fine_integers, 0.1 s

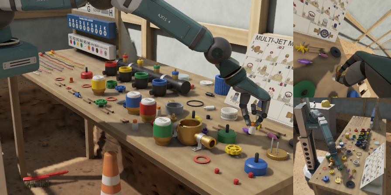R 438 -675 86, 0 0 -100, 47 -88 0, 1, tips 14 35 124, 16 59 125, 7 44 68. Base. Camera -555 -1088 504, 73 60 -32, 63 -77 1
43849,-67538,8571,30445,7637,12,97,1430,3532,12417,1584,5878,12519,653,4381,6770,0,0,0

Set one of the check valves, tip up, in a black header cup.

44731,-65497,13853,30344,8036,13,0,1590,4727,12037,1767,4722,12125,651,4377,6543,0,0,0
